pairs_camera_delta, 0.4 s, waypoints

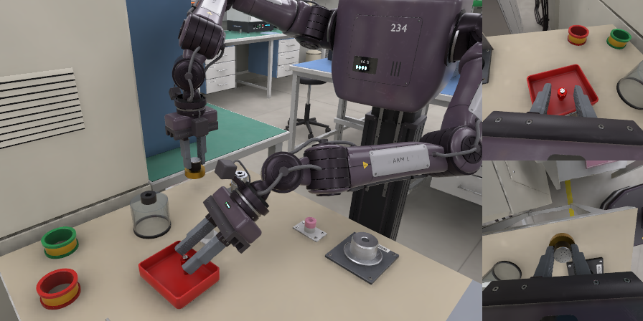R -110 1 828, 0 90 44, 79 -27 55, 28. L -89 159 579, -75 66 -4, -40 -41 82, 37. Base. Camera 437, 1 -90 -44

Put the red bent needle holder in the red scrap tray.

R: position x=+0 y=-1 z=+0 grip=-13 | L: position x=+2 y=-35 z=-9 rotation rx=+0.1 ry=+0.3 rz=-0.1 | base forward=+0 left=+0 turn_left=+0.0
